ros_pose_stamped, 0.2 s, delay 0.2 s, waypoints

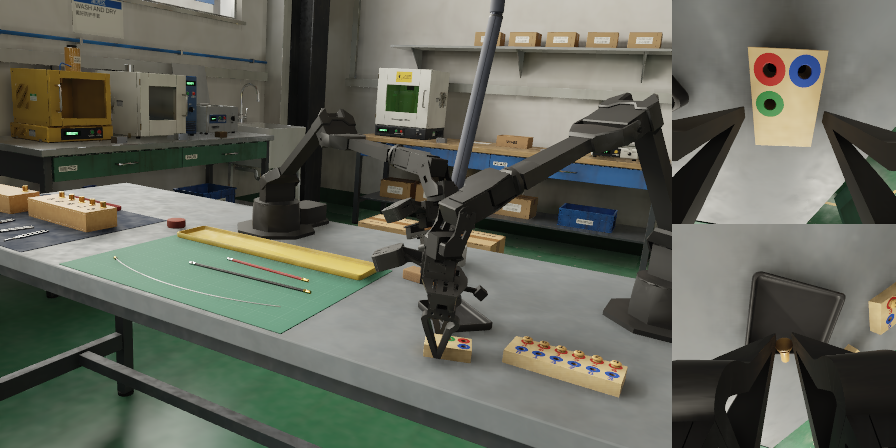R 295 125 885, 21 30 -93, 36 86 36, 13. L 461 195 838, 1 -4 -100, 93 36 0, 66. Camera 1227 511 1201, -81 -54 -23, -57 82 6
right_pose: {position: {x: 0.2948, y: 0.1254, z: 0.8845}, orientation: {x: 0.202, y: 0.961, z: 0.172, w: 0.075}}
right_gripper: {position: 0.0131}
left_pose: {position: {x: 0.4612, y: 0.1946, z: 0.8376}, orientation: {x: 0.566, y: 0.824, z: -0.013, w: 0.017}}
left_gripper: {position: 0.0658}

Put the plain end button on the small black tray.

right_pose: {position: {x: 0.2948, y: 0.1254, z: 0.8825}, orientation: {x: 0.205, y: 0.960, z: 0.175, w: 0.071}}
right_gripper: {position: 0.0038}
left_pose: {position: {x: 0.4612, y: 0.1946, z: 0.8416}, orientation: {x: 0.564, y: 0.826, z: -0.011, w: 0.016}}
